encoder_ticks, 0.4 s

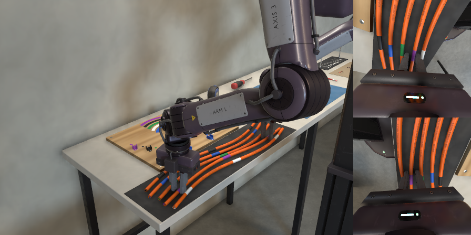R joints -18 34 -35 96 -28 -57 -23, 223 -182 796, 0 0 -100, 100 4 0, 18. L joints -25 13 -4 92 -23 -64 -49, 276 243 796, 0 0 -100, -98 -19 0, 18. Torso joints 945. Base. Camera -238 825 1385, 60 -68 -43, -76 -65 -3
1840,2436,1647,3141,1730,1397,1788,18,1763,2198,2005,3093,1787,1325,1490,18,945,0,0,2048

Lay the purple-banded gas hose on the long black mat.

1823,2531,1749,3114,1614,1513,1779,18,1738,2201,2158,3076,1660,1364,1471,18,945,0,0,2048
